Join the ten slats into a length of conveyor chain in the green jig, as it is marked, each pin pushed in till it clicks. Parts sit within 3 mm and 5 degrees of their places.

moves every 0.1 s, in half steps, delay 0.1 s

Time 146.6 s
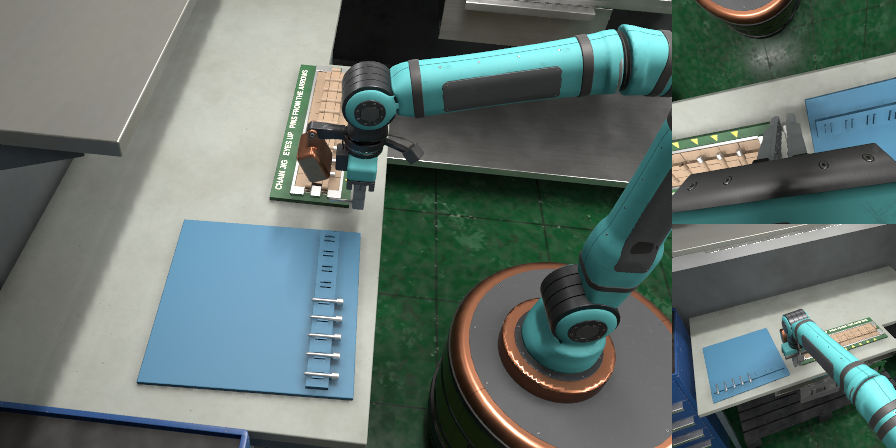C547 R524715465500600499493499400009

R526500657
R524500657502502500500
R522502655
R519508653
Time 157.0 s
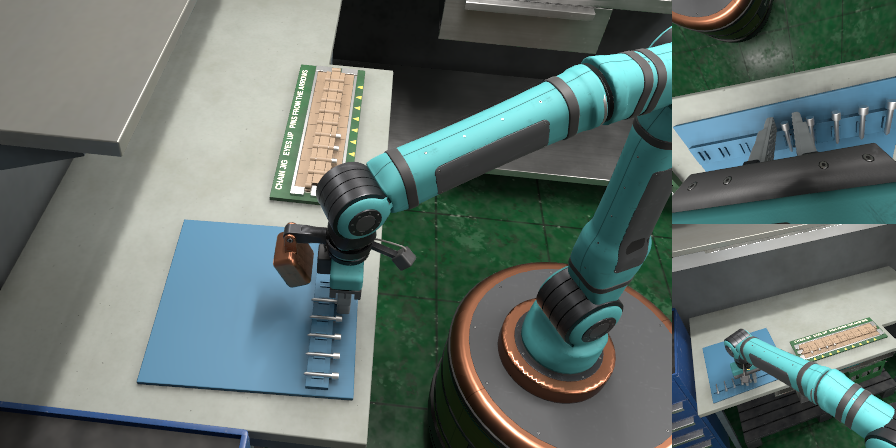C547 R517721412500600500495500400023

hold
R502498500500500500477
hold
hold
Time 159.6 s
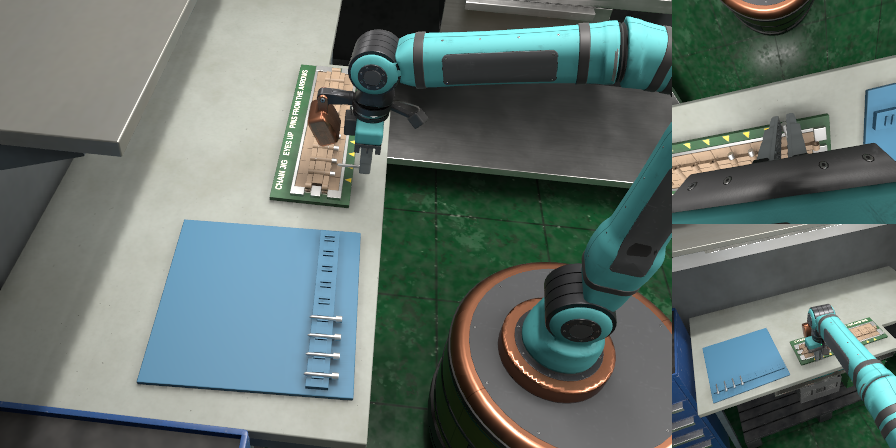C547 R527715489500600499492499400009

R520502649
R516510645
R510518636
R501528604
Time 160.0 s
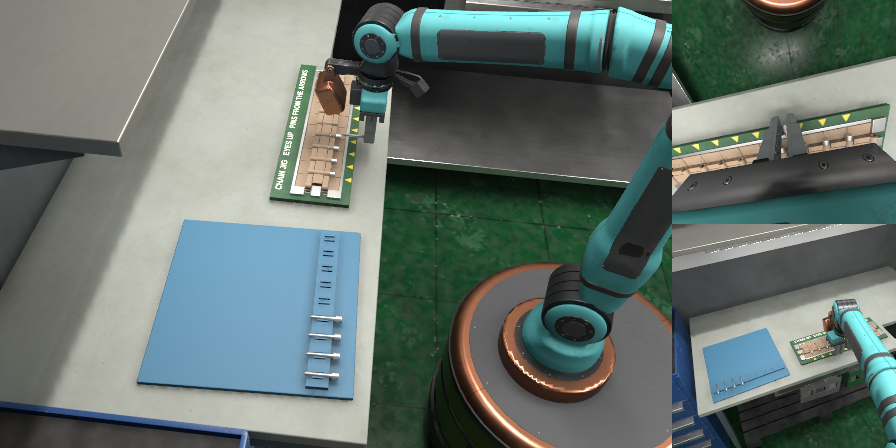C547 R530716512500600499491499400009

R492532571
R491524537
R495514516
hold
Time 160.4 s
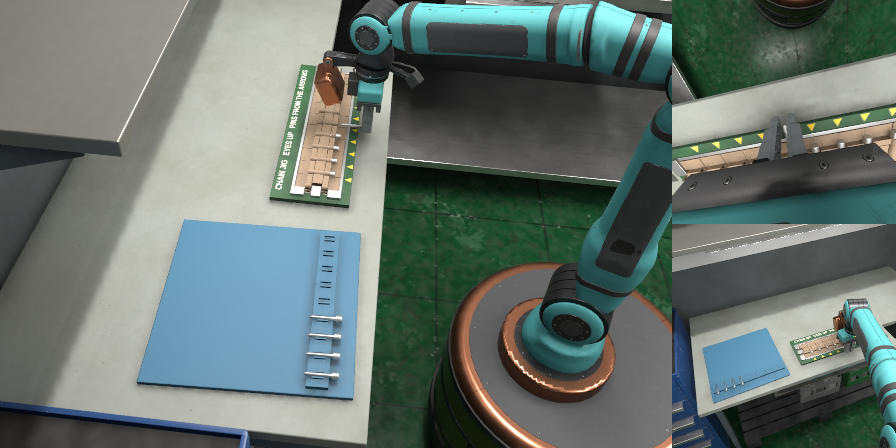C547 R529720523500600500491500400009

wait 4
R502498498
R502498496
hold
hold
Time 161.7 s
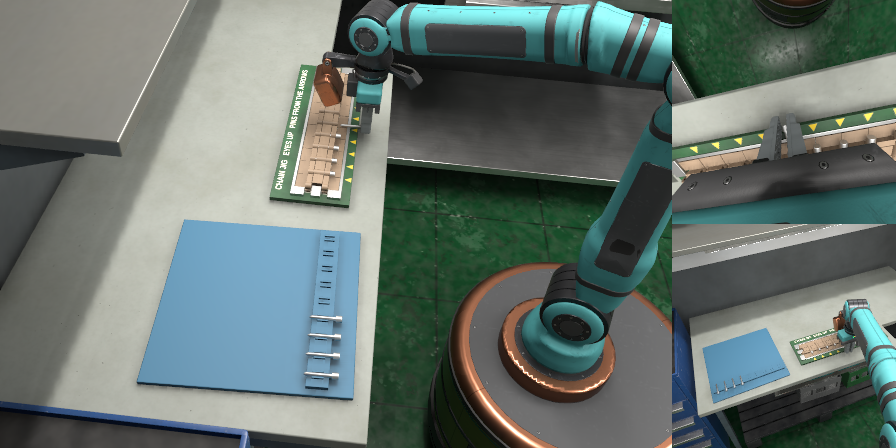C547 R528721523500600500491500400009

R478496502500500498500
R472498503
R466498503
R462498504
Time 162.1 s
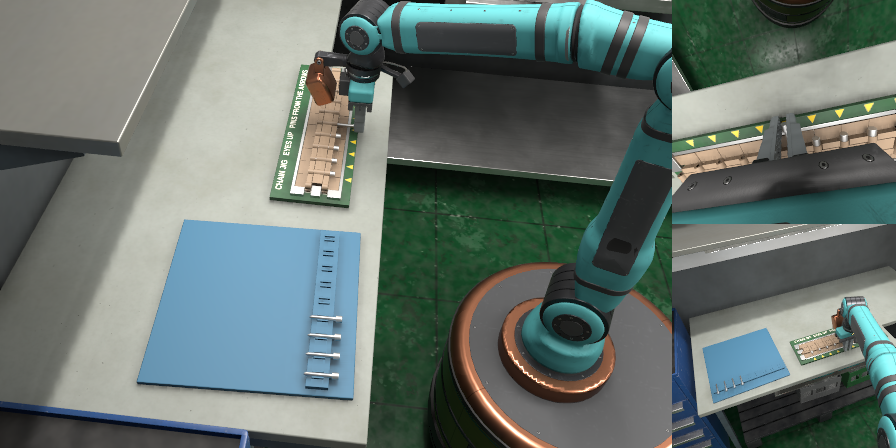C547 R524721524501600500491500400009

R462498502
R468498501
R472498501
R476498500
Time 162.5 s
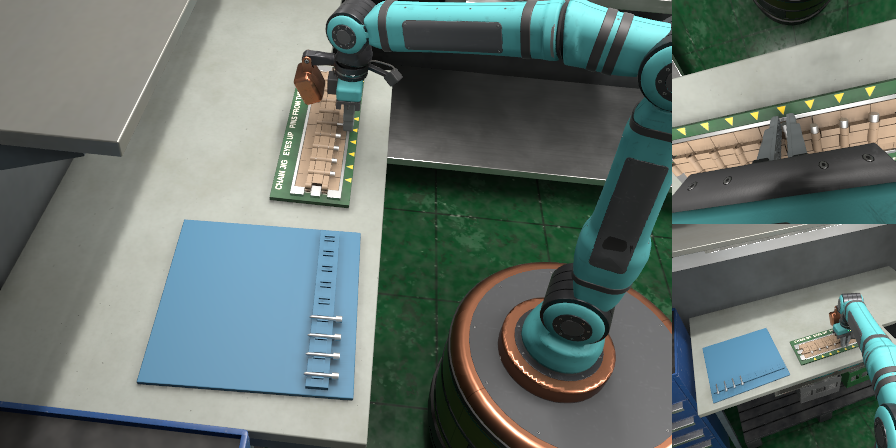C547 R519721524502600500491500400009

R480498500
R486498501
hold
hold
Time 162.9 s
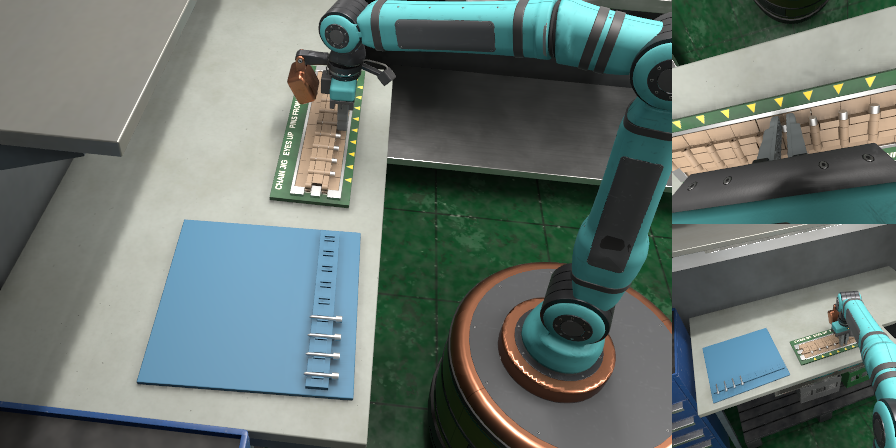C547 R516721524502600500491500400009

hold
R500498500
R504498500
hold
hold
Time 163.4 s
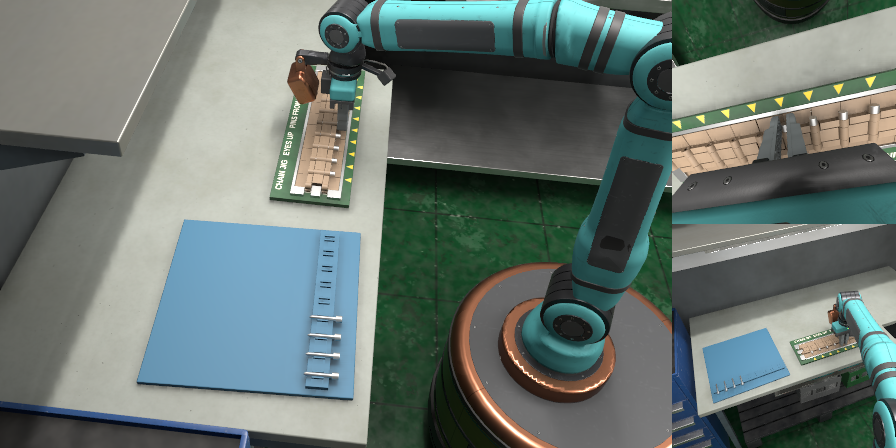C547 R517721524502600500491500400009

hold
R504498498500500502514
hold
hold
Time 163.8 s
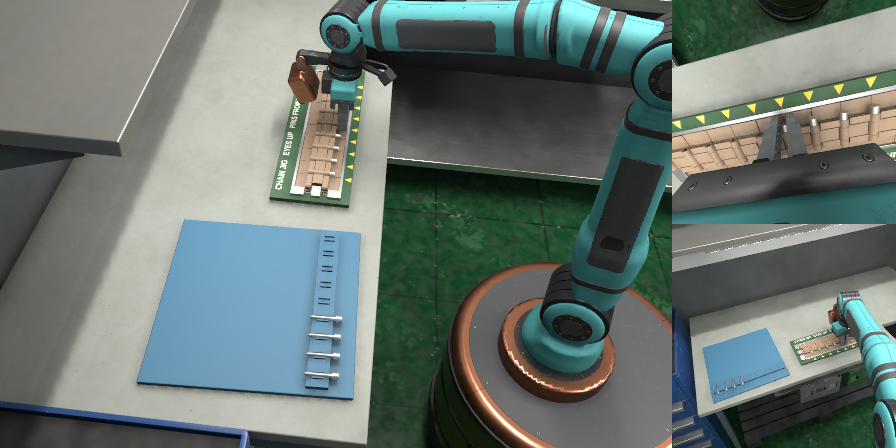C547 R517721524501600500491500400020

hold
hold
hold
R502482500
R502468496
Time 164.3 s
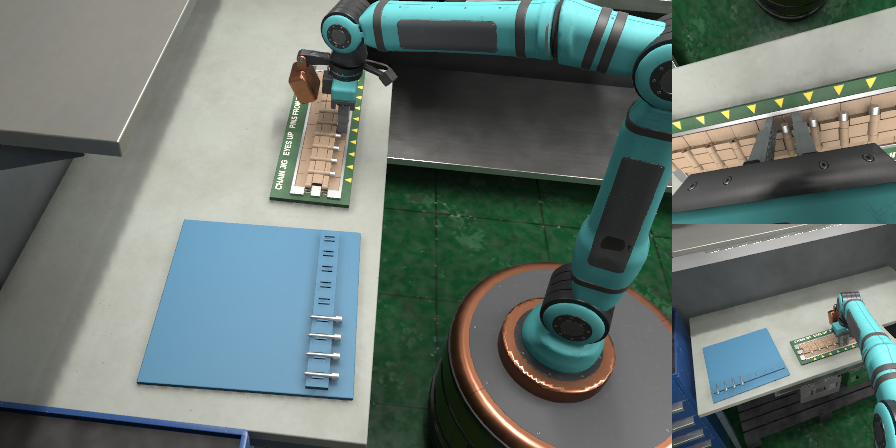C547 R517721524501600500491500400023

R502456476
R501456450500500500500
R502464413
R501476385
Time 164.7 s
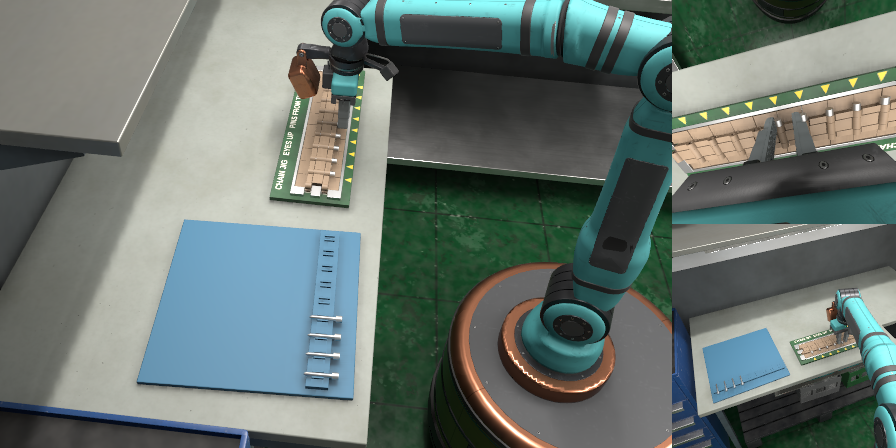C547 R517715520501600500491500400023

R501488365
R503494357
R503496355
R504498353
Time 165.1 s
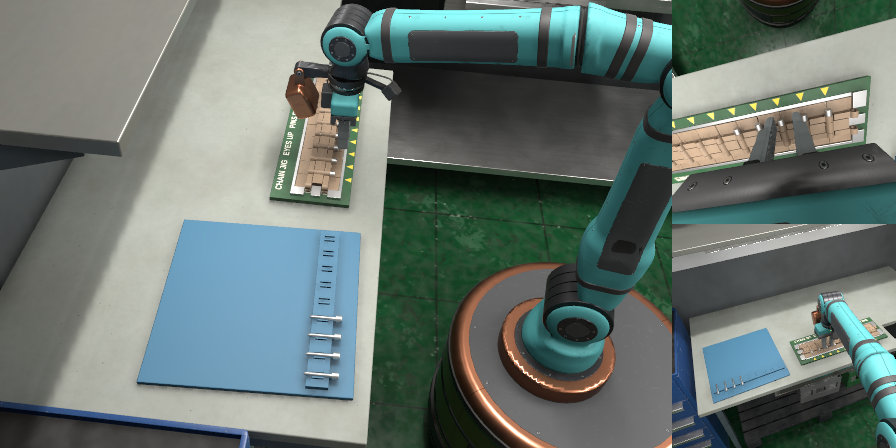C547 R517713500501600500491501400023

R502498353498502500500
R502498353
R502498353498502502500
R504498353
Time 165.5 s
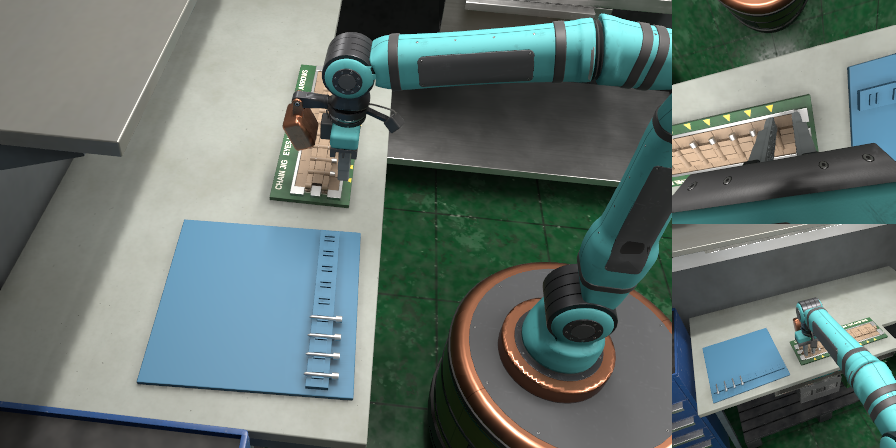C547 R517713478501600500490501400023

R503498353
R503498353
R503498353
R503498353
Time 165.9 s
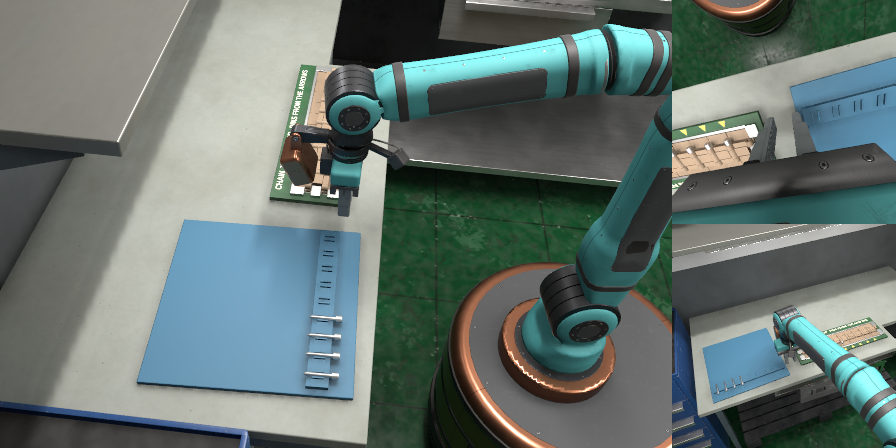C547 R517713455501600501490501401023

R503498353
R501498351498502500500
R501498353
R501498353
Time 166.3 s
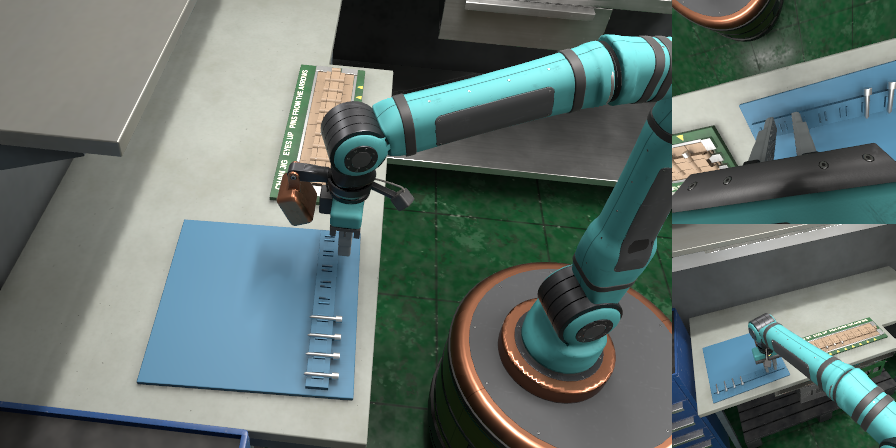C547 R517713432501600501489501401023

R503502357
R501506365
R502514391
R502516423
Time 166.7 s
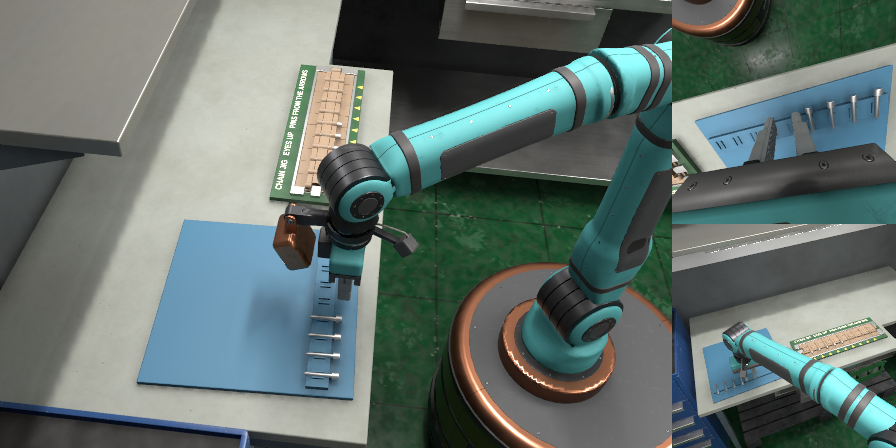C547 R517714411500600501489501401023

R501514456
R502508480
hold
hold
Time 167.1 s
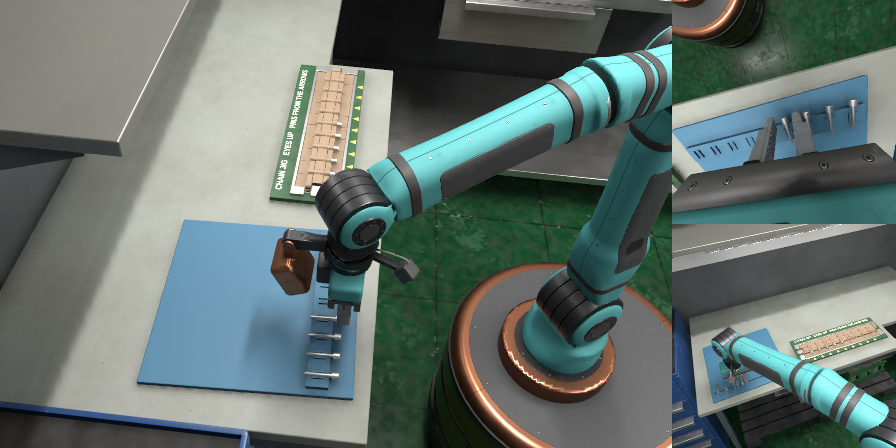C547 R517716403500600500489500401023

hold
hold
hold
R502498504
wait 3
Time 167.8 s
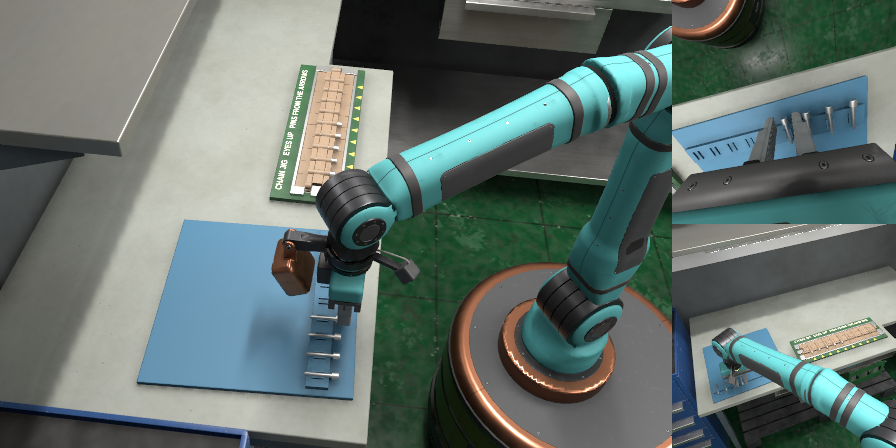C547 R517716403501600500489500401023

hold
R498508504500494502500
R498520504500490502500
R496528504500490502500
R498530504
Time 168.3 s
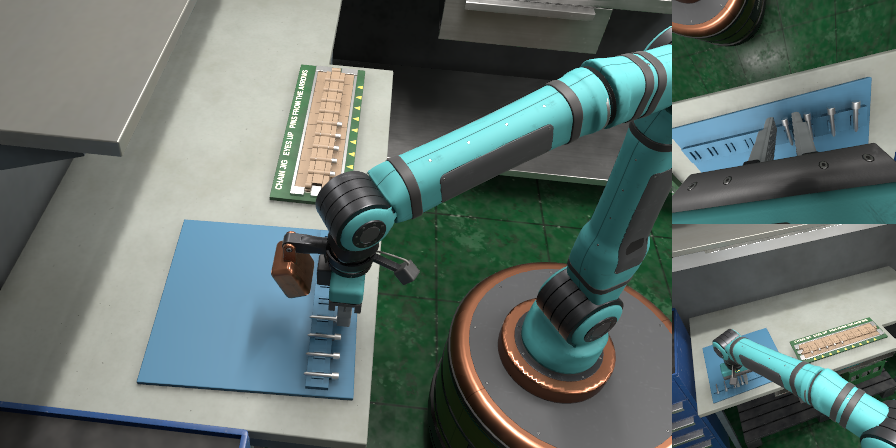C547 R517718403500600500492500400023

hold
hold
R502502502
hold
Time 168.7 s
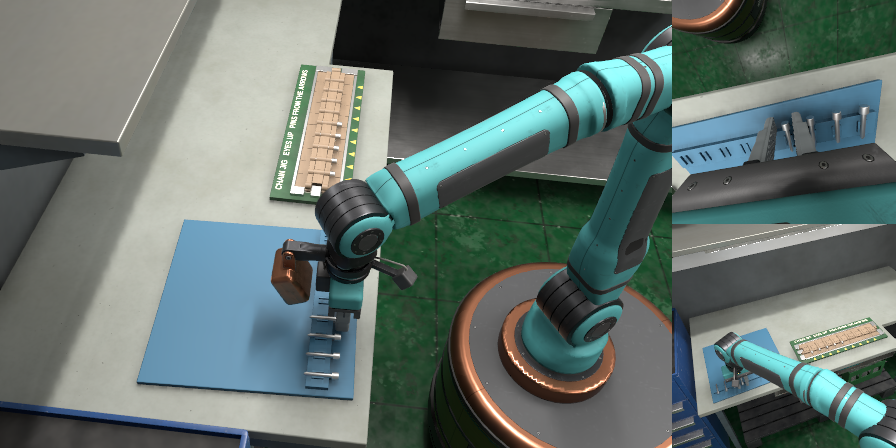C547 R517721404500600500494500400023

R502498500500500500477
hold
hold
R502498502
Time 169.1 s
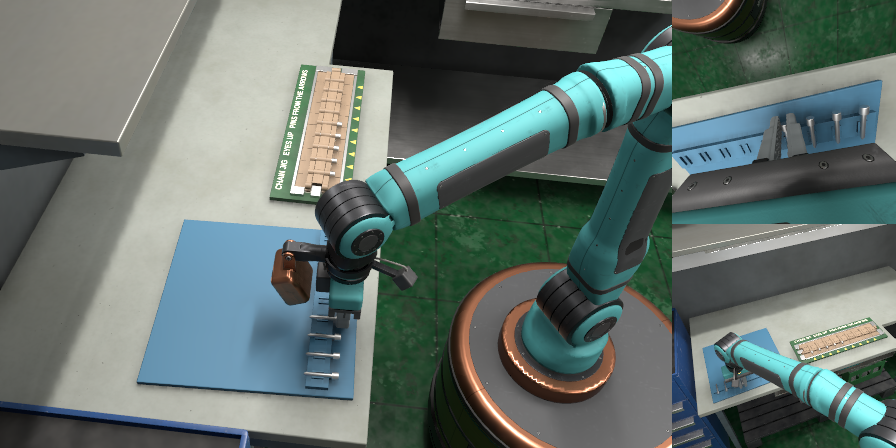C547 R517721403500600500494500400009

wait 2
R500482502
R500466506
R504456530
R510456560
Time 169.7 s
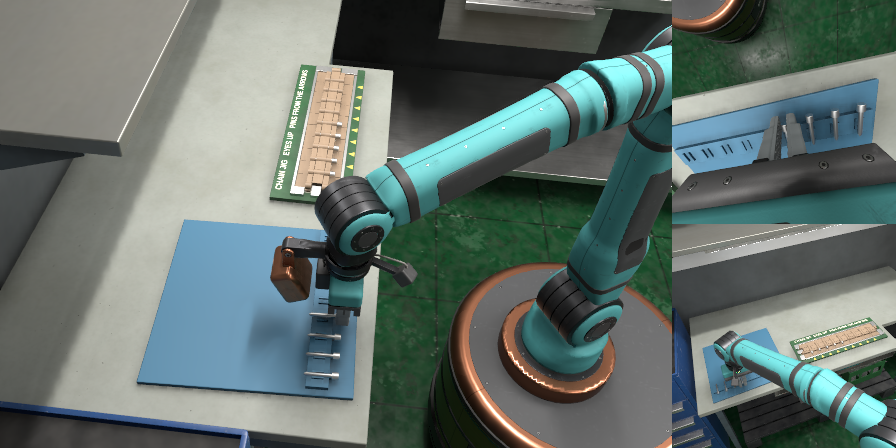C547 R516719404500600500494500400009

R514466599
R518480627
R519490645
R522496653
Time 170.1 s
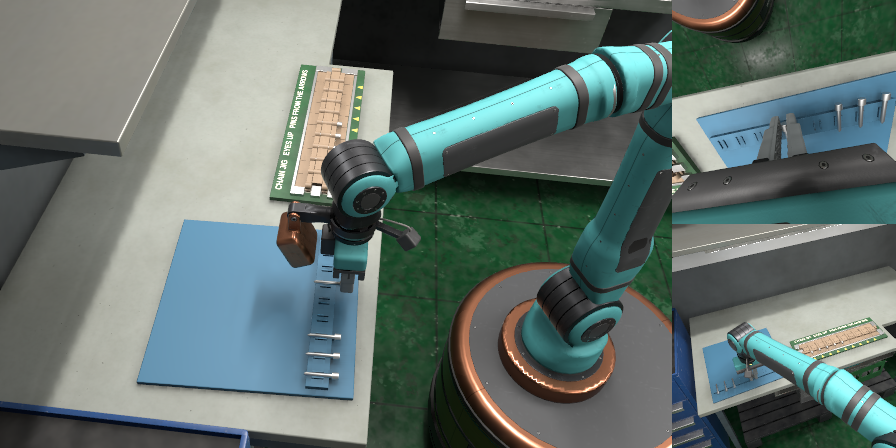C547 R518714418500600499494499400009

R522498657502502500500
R522500657
R522500657
R523500657
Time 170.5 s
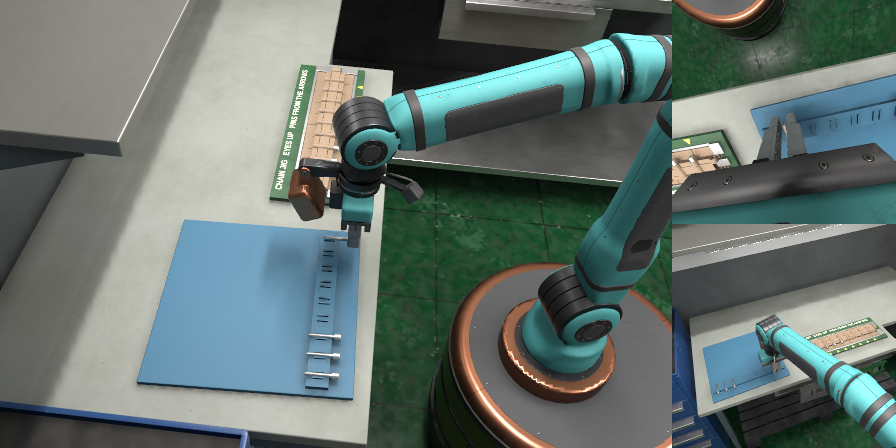C547 R521714442500600499493499400009

R523500657
R521500657
R521500657502502500500
R521500657
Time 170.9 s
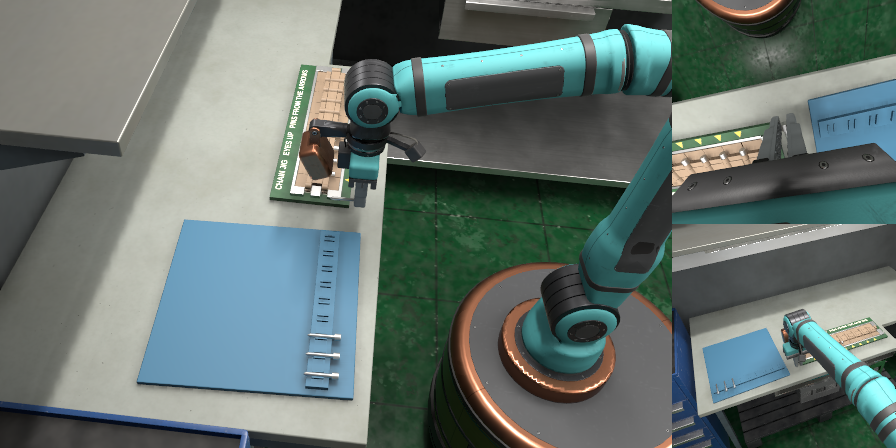C547 R524714466500600499493499400009

R522500657
R522500657
R523500657
R521500657
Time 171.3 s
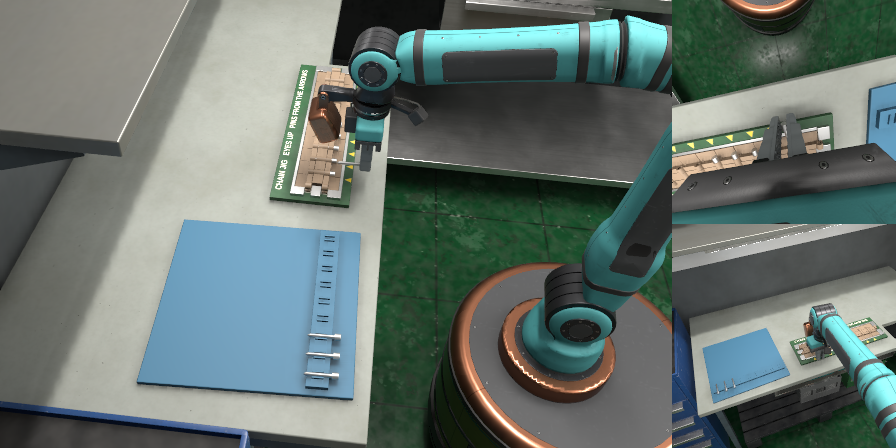C547 R527715490500600499492499400009

R521500659502502500500
R521502657
R517508653
R511516644
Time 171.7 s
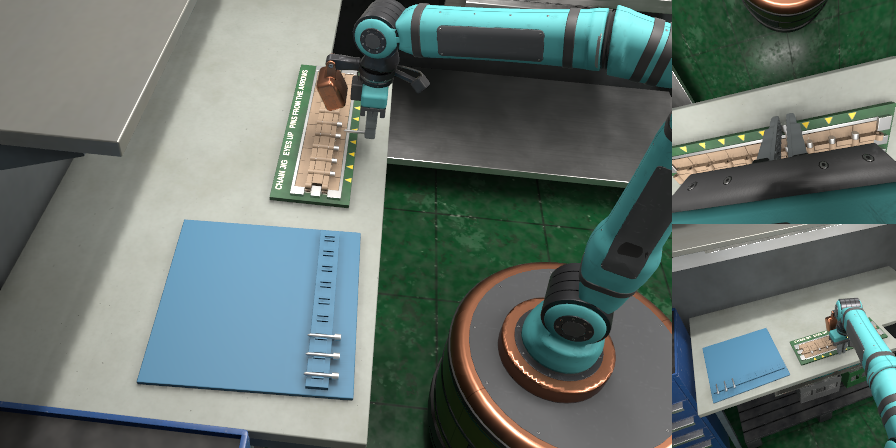C547 R530715515500600499491499400009

R500526612
R493532577
R492526541
hold
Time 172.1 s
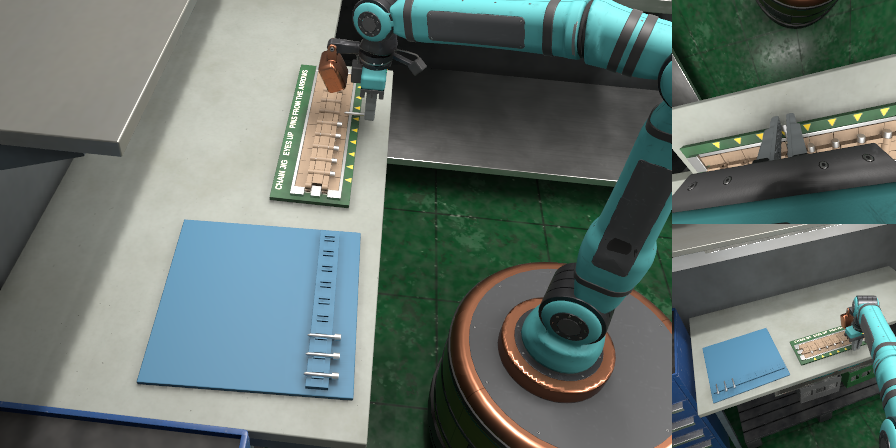C547 R530719532500600499491499400009

hold
hold
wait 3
R502498496
hold
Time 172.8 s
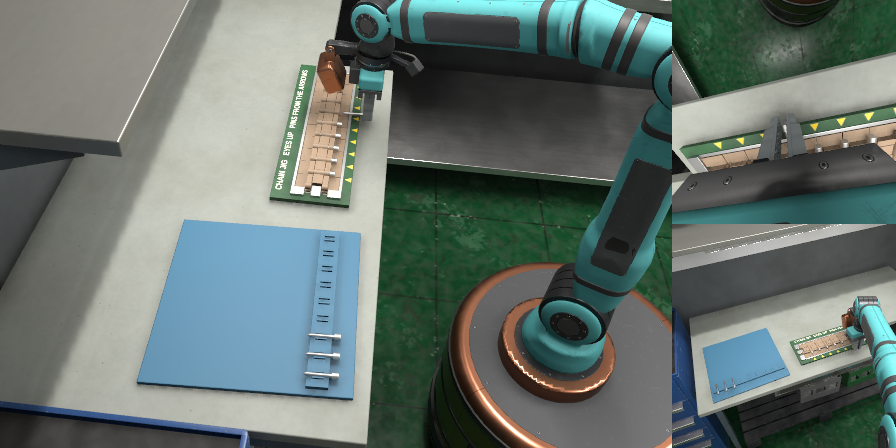C547 R530721533500600500491500400009

hold
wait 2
R496498496500502500500
R490498497500502498500
R482498498
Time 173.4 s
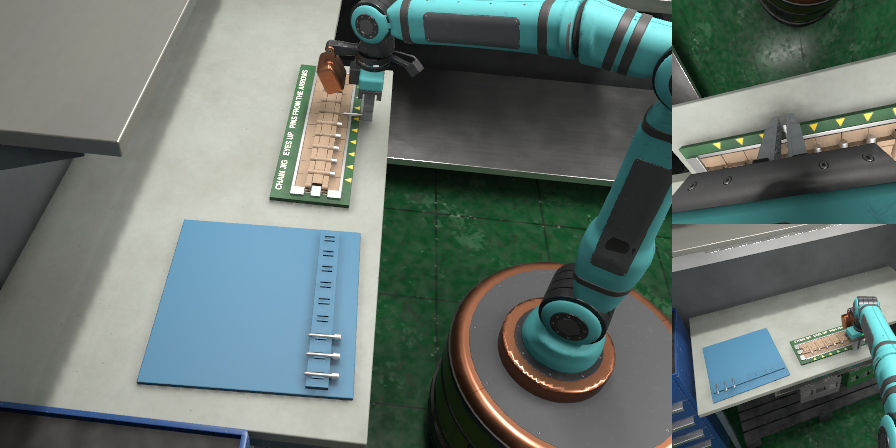C547 R530721533500600500491500400009

R478496500
R472496501
R466496501
R462498502
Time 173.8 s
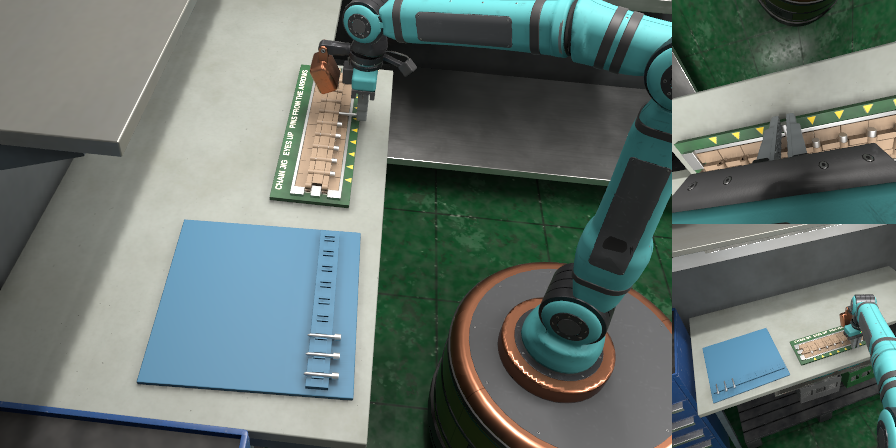C547 R526721533501600500490500400009

R460498502
R466498501
R472498501
R476498502
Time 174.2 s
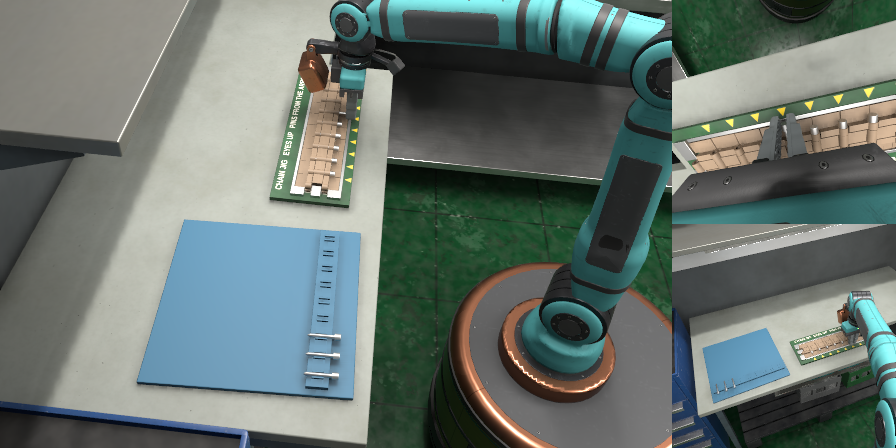C547 R520721533501600500490500401009

R480498502
hold
hold
hold
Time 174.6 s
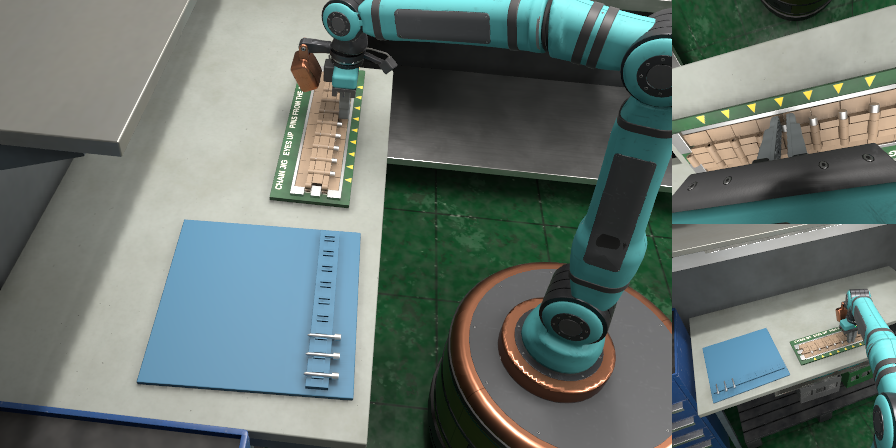C547 R517721534502600500490500401009

hold
R500498498
R504498498
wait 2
R504498498
